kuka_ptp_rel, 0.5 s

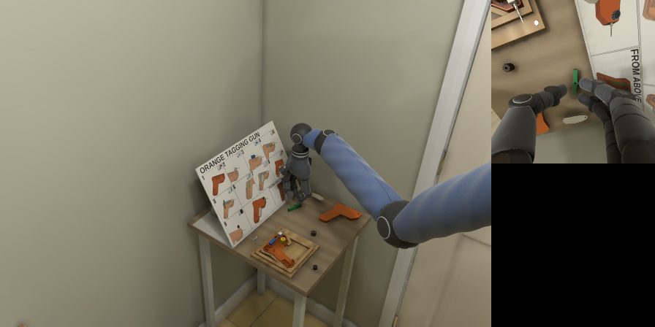R joints 24 25 49 59 -41 -94 28, 644 -863 64, 1 0 -100, 77 -64 0, 18, tips 0 -21 177, 15 20 178, -15 20 178. Torso joints 932. Base. Camera 372 378 1056, 29 -78 -56, -94 -35 -1

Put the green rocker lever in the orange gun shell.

PTP_REL {A1 0.16, A2 0.97, A3 -0.83, A4 -1.80, A5 0.31, A6 1.10, A7 -0.46}
GRIP(18.2)
